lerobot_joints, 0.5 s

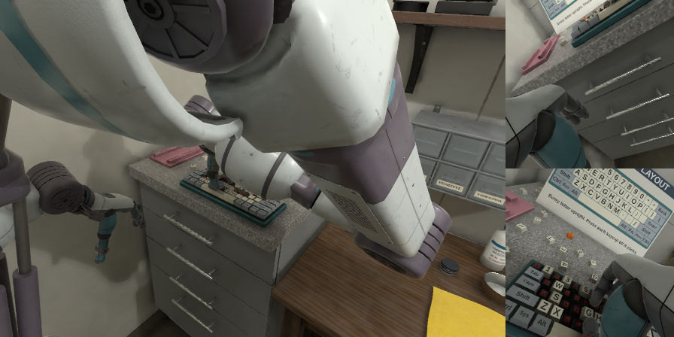R joints 46 30 -71 125 8 -110 91, 483 -15 900, -1 0 -100, 93 -35 0, 9, tips 24 37 133, 26 80 136, 9 54 93. L joints -30 19 -9 137 -5 -60 22, 292 200 782, 2 2 -100, -100 1 -2, 119, tips 22 14 152, 30 -130 154, 6 -130 154. Torso joints 560. Base. Camera -162 -305 1332, 84 28 -47, 35 -93 7
{"right_j1.pos": 46.0, "right_j2.pos": 29.6, "right_j3.pos": -71.3, "right_j4.pos": 125.3, "right_j5.pos": 7.9, "right_j6.pos": -109.6, "right_j7.pos": 90.9, "right_grip.pos": 8, "right_thumb_x.pos": 23.8, "right_thumb_y.pos": 37.1, "right_thumb_z.pos": 133.2, "right_index_x.pos": 25.9, "right_index_y.pos": 79.6, "right_index_z.pos": 135.6, "right_middle_x.pos": 8.7, "right_middle_y.pos": 54.1, "right_middle_z.pos": 92.6, "left_j1.pos": -30.0, "left_j2.pos": 18.9, "left_j3.pos": -8.6, "left_j4.pos": 137.3, "left_j5.pos": -5.3, "left_j6.pos": -59.9, "left_j7.pos": 21.6, "left_grip.pos": 100, "left_thumb_x.pos": 21.5, "left_thumb_y.pos": 13.8, "left_thumb_z.pos": 151.9, "left_index_x.pos": 29.9, "left_index_y.pos": -129.6, "left_index_z.pos": 153.6, "left_middle_x.pos": 5.8, "left_middle_y.pos": -130.1, "left_middle_z.pos": 154.5, "t1.pos": 559.8, "forward.pos": 0.0, "left.pos": 0.0, "turn_left.pos": 0.0}

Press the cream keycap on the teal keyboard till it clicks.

{"right_j1.pos": 44.7, "right_j2.pos": 28.9, "right_j3.pos": -66.8, "right_j4.pos": 126.2, "right_j5.pos": 16.0, "right_j6.pos": -111.3, "right_j7.pos": 90.1, "right_grip.pos": 8, "right_thumb_x.pos": 23.9, "right_thumb_y.pos": 36.4, "right_thumb_z.pos": 133.3, "right_index_x.pos": 25.6, "right_index_y.pos": 79.6, "right_index_z.pos": 135.5, "right_middle_x.pos": 8.7, "right_middle_y.pos": 54.2, "right_middle_z.pos": 92.1, "left_j1.pos": -30.0, "left_j2.pos": 18.9, "left_j3.pos": -8.6, "left_j4.pos": 137.3, "left_j5.pos": -5.3, "left_j6.pos": -59.9, "left_j7.pos": 21.6, "left_grip.pos": 100, "left_thumb_x.pos": 21.4, "left_thumb_y.pos": 13.5, "left_thumb_z.pos": 151.9, "left_index_x.pos": 29.9, "left_index_y.pos": -129.6, "left_index_z.pos": 153.6, "left_middle_x.pos": 5.8, "left_middle_y.pos": -130.1, "left_middle_z.pos": 154.5, "t1.pos": 559.8, "forward.pos": 0.0, "left.pos": 0.0, "turn_left.pos": 0.0}
